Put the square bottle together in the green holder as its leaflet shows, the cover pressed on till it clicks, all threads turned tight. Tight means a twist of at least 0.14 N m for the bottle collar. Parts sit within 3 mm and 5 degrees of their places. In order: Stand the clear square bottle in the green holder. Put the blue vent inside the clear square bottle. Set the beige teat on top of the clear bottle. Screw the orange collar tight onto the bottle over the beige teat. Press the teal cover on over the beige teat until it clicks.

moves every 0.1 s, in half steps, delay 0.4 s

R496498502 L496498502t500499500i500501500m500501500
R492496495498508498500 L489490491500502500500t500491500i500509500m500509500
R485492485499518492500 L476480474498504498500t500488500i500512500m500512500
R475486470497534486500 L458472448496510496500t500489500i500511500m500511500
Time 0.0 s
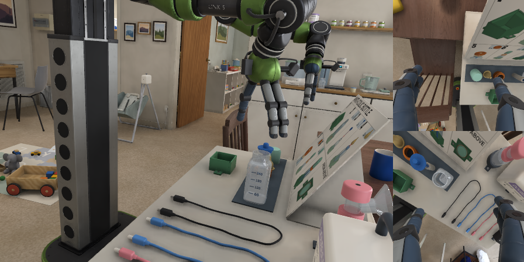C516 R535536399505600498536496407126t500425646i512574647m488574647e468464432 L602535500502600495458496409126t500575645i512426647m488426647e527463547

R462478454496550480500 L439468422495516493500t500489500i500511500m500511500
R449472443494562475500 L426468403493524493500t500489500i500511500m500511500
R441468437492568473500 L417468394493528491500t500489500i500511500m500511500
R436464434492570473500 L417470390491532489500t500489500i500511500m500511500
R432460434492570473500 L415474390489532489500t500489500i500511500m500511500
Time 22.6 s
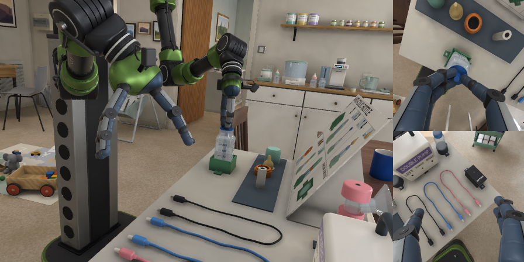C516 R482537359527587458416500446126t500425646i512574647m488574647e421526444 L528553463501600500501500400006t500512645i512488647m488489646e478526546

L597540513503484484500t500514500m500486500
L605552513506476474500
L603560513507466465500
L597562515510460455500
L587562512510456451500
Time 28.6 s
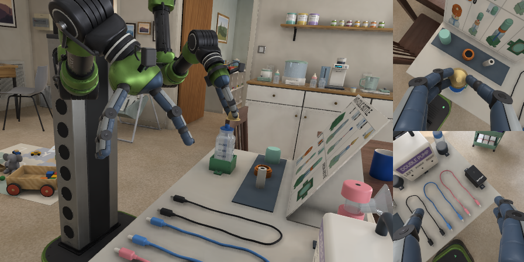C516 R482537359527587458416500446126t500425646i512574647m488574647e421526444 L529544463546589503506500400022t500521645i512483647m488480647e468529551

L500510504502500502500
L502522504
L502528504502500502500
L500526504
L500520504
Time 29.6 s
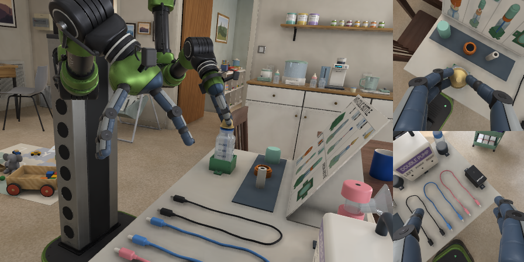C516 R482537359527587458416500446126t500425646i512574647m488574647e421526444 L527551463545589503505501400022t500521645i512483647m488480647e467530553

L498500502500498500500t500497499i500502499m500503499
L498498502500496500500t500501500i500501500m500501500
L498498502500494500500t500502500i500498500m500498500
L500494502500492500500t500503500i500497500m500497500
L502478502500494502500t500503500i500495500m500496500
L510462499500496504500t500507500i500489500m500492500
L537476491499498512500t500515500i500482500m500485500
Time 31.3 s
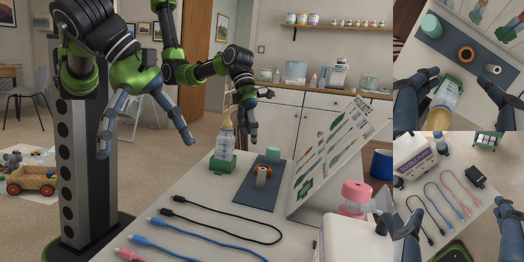C516 R482537359527587458416500446126t500425646i512574647m488574647e421526444 L547562458518598503509501400069t500544645i512457647m488457647e483524541

hold
hold
hold
hold
hold
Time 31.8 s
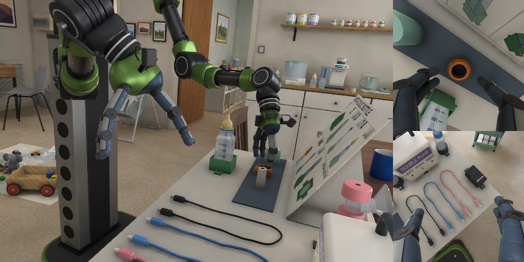C516 R482537359527587458416500446126t500425646i512574647m488574647e421526444 L558578454500600501510501400069t500544645i512457647m488457647e496516533

L500518502
L500534500498500502500
L500546500
L500542502
L500530504
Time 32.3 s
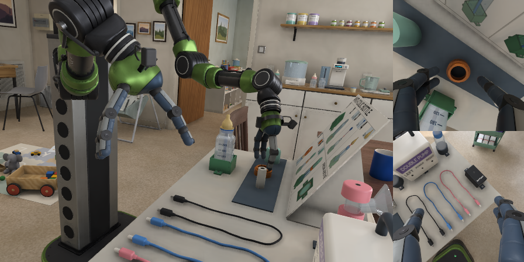C516 R482537359527587458416500446126t500425646i512574647m488574647e421526444 L558578454500600501510501400069t500544645i512457647m488457647e496516533

hold
hold
hold
Lt500496500i500504500m500504500
Lt500495500i500505500m500505500
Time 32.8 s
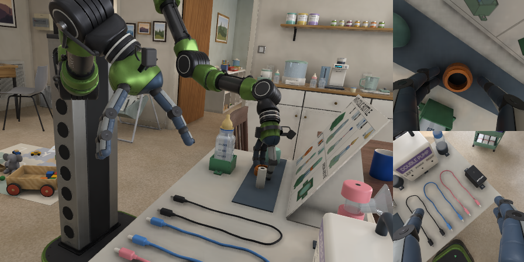C516 R482537359527587458416500446126t500425646i512574647m488574647e421526444 L559586454499600500510500400069t500544645i512457647m488457647e497515532

Lt500495500i500505500
Lt500495500i500505500m500505500
Lt500495500i500505500m500505500
Lt500495500i500505500m500505500
Lt500495500i500505500m500505500
Lt500495500i500505500m500505500
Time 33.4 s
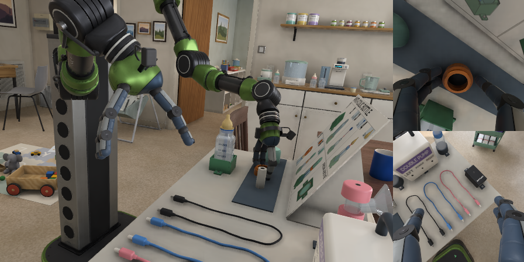C516 R482537359527587458416500446126t500425646i512574647m488574647e421526444 L559586454500600500510500400060t500539645i512462647m488461647e497515532

Lt500495500i500505500m500505500
Lt500499500i500501500m500501500
Lt500492499i500506499m500506499
Lt500485496i500511497m500512497
Lt500479494i500516496m500516496
Lt500481494m500516496
Lt500480494i500517496m500517496
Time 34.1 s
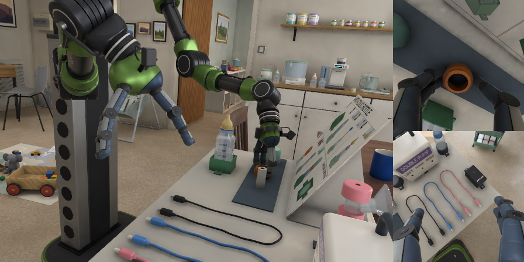C516 R482537359527587458416500446126t500425646i512574647m488574647e421526444 L559586454500600500510500400048t500533646i512468647m488467647e497515532

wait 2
R500494504 L500496502
R500486504e500488500 L500488502e502486496
R500472502e500474500 L500472502e502472496
R500456502e500458498 L498456502e502456496
R498442502e502448496 L498442502e502448498
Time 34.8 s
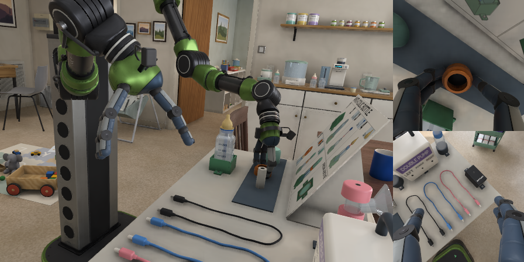C516 R482537359527587458416500446126t500425646i512574647m488574647e421526444 L559586454500600500510500400045t500531645i512469646m488468647e497515532

R498434504e503444494 L498434504e500446498
R498434504e503444494 L498434504e502444498
R500438504e502444496 L500440504e502444498
R500442502e502446498 L500444502e502444496
R500446502e500446500 L500448502e502444496
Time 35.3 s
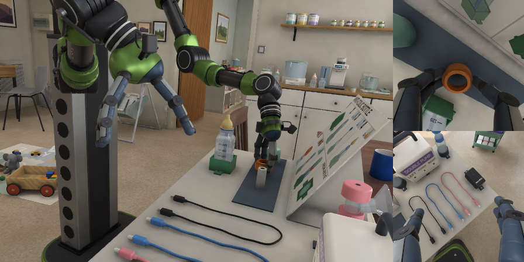C516 R482530359527587458416500446126t500425646i512574647m488574647e421519443 L559579454500600500510500400045t500531645i512469646m488468647e497507532

R500446502e500446500 L500446502e502444496
R500446504e500446500 L498446502e502444496
R498446504e500446500 L498444502e502444496
R498444504e500446500 L498444502e502444498
R498446504e500446500 L500446504e502444496
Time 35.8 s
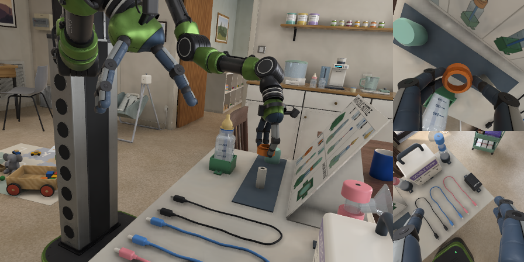C516 R482519359527587458416500446126t500425646i512574647m488574647e422509443 L559568454500600500510500400045t500531645i512469646m488468647e497498533

R500444504e500446498 L500444504e502444496
R500446502e500446500 L500446504e502444496
R500446502e500446500 L500448502e502442496
R500454502e500446502 L500456502e505442494
R500466504e500458504 L500466502e505450494
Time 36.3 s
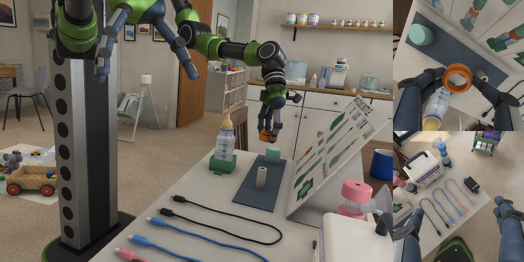C516 R482508359527587458416500446126t500425646i512574647m488574647e422498443 L558557454500600500510500400045t500531645i512469646m488468647e497487533

L498480504
hold
hold
hold
L487484507500496500500
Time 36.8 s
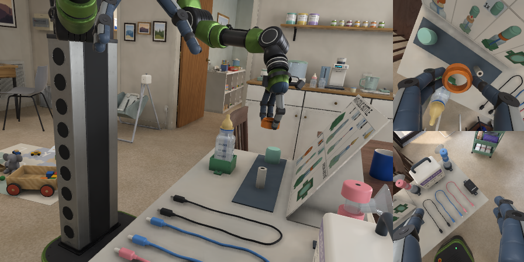C516 R482498359527587458416500445126t500425646i512574647m488574647e421486444 L559547454500600500510500400045t500531645i512469646m488468647e497475532

L475472512500492500500
L450462520500484500500
L431458526500478500500
R498496504 L409466532500470500500
L398474535500466500500
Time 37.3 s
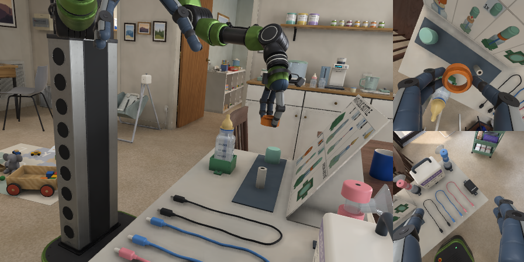C516 R483497359527587458416500446126t500425646i512574647m488574647e421486444 L557545454499600500512500401045t500531645i512469646m488468647e495476534

L396488535500468500500
L405496532500472500500
L423500525500478500500
L444502519500486500500
L467502513
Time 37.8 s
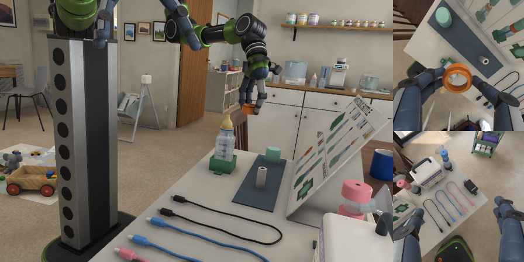C516 R482497359527587458416500446126t500425646i512574647m488574647e421486444 L542539459500600499529500404045t500531645i512469646m488468647e483484542

hold
hold
L498498502
hold
hold
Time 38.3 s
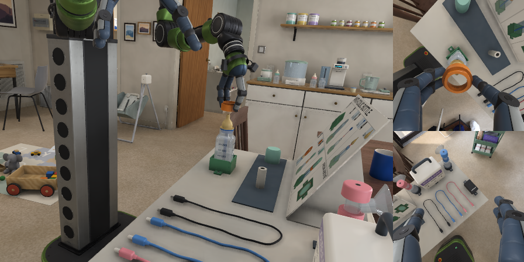C516 R482497359527587458416500446126t500425646i512574647m488574647e421486444 L528539463500600499541499409045t500531645i512469646m488468647e473489551

hold
L500518504502500500500
L500536504504500502500
L500556504
L500560502
L500554504
L498540502500502498500
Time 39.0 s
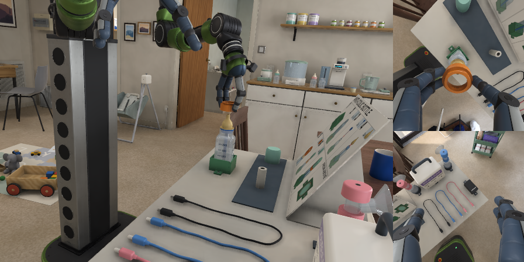C516 R482497359527587458416500446126t500425646i512574647m488574647e421486444 L528539463500600500540500409045t500531645i512469646m488468647e472489551

L498524502500522498500
L498512502500550500500
L498508504500586500500
L500506502498614500500
L500508502498634500500
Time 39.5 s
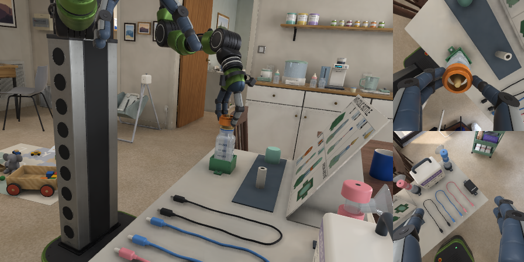C516 R483497359527587458416500446126t500425646i512574647m488574647e421486444 L528551463499600502540502408045t500531645i512469646m488468647e473488550

L498510502498644502500
L496512502500648502500
L496514504500650502500t500482496m500518496
L495516506502650502500
L495516508502650502500
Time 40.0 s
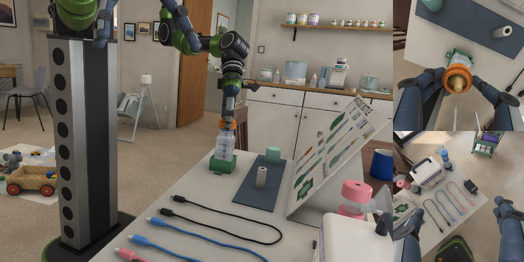C516 R482497359527587458416500446126t500425646i512574647m488574647e421486444 L528553463501600502482503402045t500530645i512468646m488468647e478487547

L498506504502648502500
L497504506502648500500
L497504508504650500500
L497500506504650500500
L497500508504650500500
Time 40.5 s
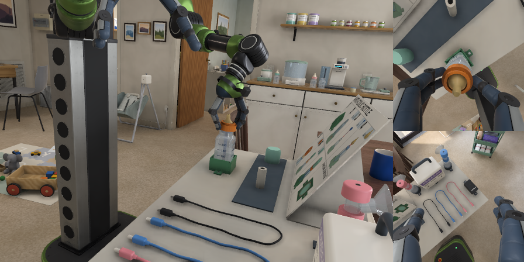C516 R482497359527587458416500446126t500425646i512574647m488574647e421486444 L528555463502600500405502469045t500531645i512469647m488468647e490479534

L499500506502650498500
L499500506502650498500
L499500506502650498500
L499500506502650498500
L501500506502650496500
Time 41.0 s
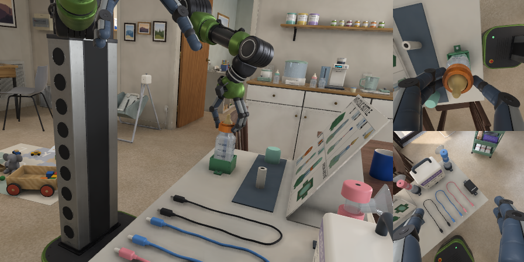C516 R483497359527587458416500446126t500425646i512574647m488574647e421486444 L528555463501600498427502568045t500532645i512470646m488469646e494468519

L502500504500650496500
L504500504500650496500
L502500502500650496500
L502500502498650496500
L502500502498650496500
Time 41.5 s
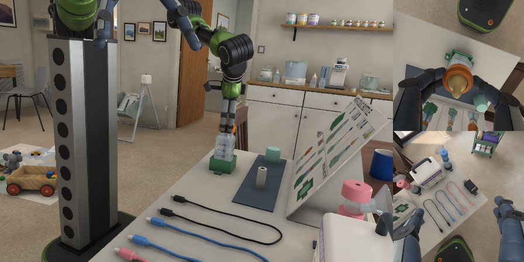C516 R482497359527587458416500446126t500425646i512574647m488574647e421486444 L528556464498600498525503597045t500532645i512470646m488469646e485473521

L502500502498648496500
L502500502496646496500
L500500502496640498500
L502500502496624498500
L502500500496602498500
